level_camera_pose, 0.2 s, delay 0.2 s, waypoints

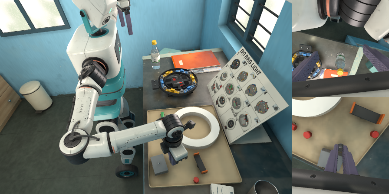R 33 732 324, 0 100 0, 40 0 -92, 13. L -170 447 1037, 0 100 0, -41 0 91, 128. Base. Camera 789, -8 71 70, 99 11 0
R508683331500600500540500408013 L458612509500600500459500591128 B500500500

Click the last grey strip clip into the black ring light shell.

R512679360500600500560500420000 B499500500
